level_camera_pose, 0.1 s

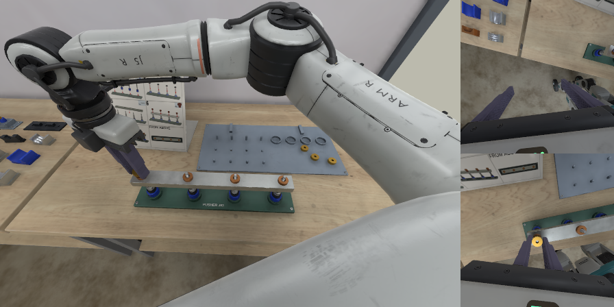R -234 345 234, 0 100 0, 92 0 -38, 27. L -526 223 74, 0 100 0, 94 0 34, 128. Base. Head -20 50. Camera 479, 0 76 64, 100 0 0
R441586309500600500592500462027 L369556268500600500594500534128 B500500500 E500500

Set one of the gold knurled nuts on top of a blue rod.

R441586309500600500592500462040 E501500
